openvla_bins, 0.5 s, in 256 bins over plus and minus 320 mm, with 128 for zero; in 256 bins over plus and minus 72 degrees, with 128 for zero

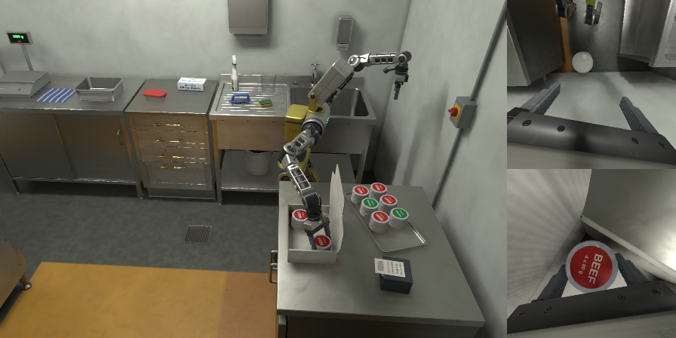R 296 320 1663, 27 92 29, -76 39 -53, 83. L 825 -440 2208, 0 81 59, 31 -56 77, 110. Base. Camera 1308, 0 -81 -59

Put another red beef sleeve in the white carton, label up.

128 131 131 128 128 128 227 128 128 128 128 128 128 255 128 128 128
